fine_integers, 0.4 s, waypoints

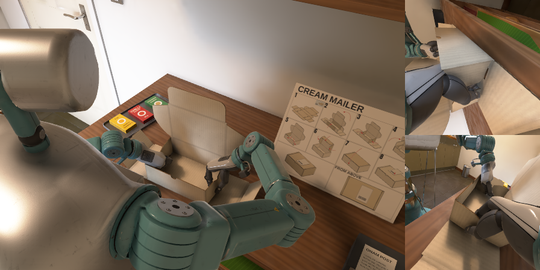R 428 -112 27, -31 1 -95, 1 100 0, 0, tips 15 38 124, 21 52 126, 6 52 125. L 462 115 20, 70 15 -70, -11 99 10, 0, tips 14 -38 124, 21 -50 125, 6 -51 125. Base. Camera -127 -419 847, 63 39 -68, 50 -86 -3
42771,-11211,2716,-92,-28253,-75,0,1473,3780,12378,2069,5197,12606,564,5207,12452,46203,11548,1959,-763,23534,1750,0,1421,-3801,12366,2068,-4956,12460,642,-5052,12472,0,0,0

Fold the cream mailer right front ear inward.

43402,-11390,6875,-78,-29199,35,380,1561,3445,12293,2100,5525,12515,722,5591,12441,46260,12084,975,-772,23485,2033,0,1961,-7070,10652,1935,-2928,11334,513,-4030,11845,1,9,1
